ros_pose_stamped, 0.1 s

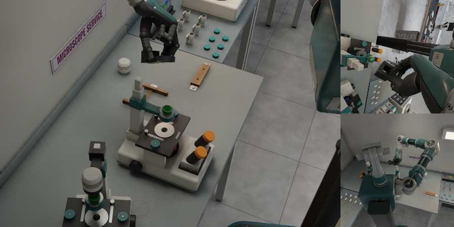R 466 -49 396, -5 69 -72, -87 -39 -31, 17, tips 16 33 123, 23 65 125, 6 64 124, -10 42 56, -22 42 51. Base. Camera 385 862 1186, 3 -68 -73, -99 -9 5
pose: {position: {x: 0.4663, y: -0.0493, z: 0.3959}, orientation: {x: -0.807, y: 0.457, z: 0.207, w: 0.312}}
gripper: {position: 0.0167}
thumb: {thumb_x: 0.0156, thumb_y: 0.0328, thumb_z: 0.1234}
index: {index_x: 0.0234, index_y: 0.0646, index_z: 0.1247}
middle: {middle_x: 0.0059, middle_y: 0.0644, middle_z: 0.1244}
ring: {ring_x: -0.0097, ring_y: 0.0424, ring_z: 0.0562}
little: {little_x: -0.0219, little_y: 0.0419, little_z: 0.0511}
base: {forward: 0.0000, left: 0.0000, turn_left: 0.000}

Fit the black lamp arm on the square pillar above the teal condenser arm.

pose: {position: {x: 0.4599, y: -0.0542, z: 0.3938}, orientation: {x: -0.878, y: 0.384, z: 0.162, w: 0.234}}
gripper: {position: 0.0021}
thumb: {thumb_x: 0.0168, thumb_y: 0.0508, thumb_z: 0.1170}
index: {index_x: 0.0222, index_y: 0.0559, index_z: 0.1222}
middle: {middle_x: 0.0054, middle_y: 0.0549, middle_z: 0.1208}
ring: {ring_x: -0.0098, ring_y: 0.0422, ring_z: 0.0563}
little: {little_x: -0.0215, little_y: 0.0417, little_z: 0.0517}
base: {forward: 0.0001, left: 0.0000, turn_left: 0.000}
